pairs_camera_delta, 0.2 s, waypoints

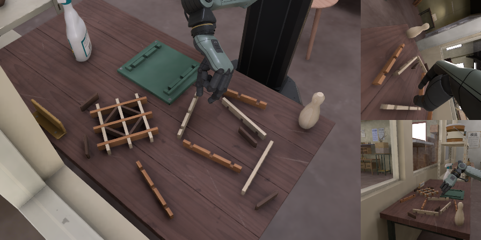R 75 -74 919, -31 85 42, 72 50 -48, 10, tips 20 35 149, 21 77 150, 8 52 89, -14 49 79. Base. Camera 777, -2 -59 -80

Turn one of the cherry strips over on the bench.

position x=+9 y=+17 z=-15 rotation rx=-0.5 ry=+5.3 rz=+7.3 grip=+1 thumb thumb_x=+0 thumb_y=+0 thumb_z=+0 index index_x=+0 index_y=+0 index_z=+0 middle middle_x=+0 middle_y=+0 middle_z=+0 ring ring_x=+0 ring_y=+0 ring_z=+0 | base forward=+0 left=+0 turn_left=+0.0
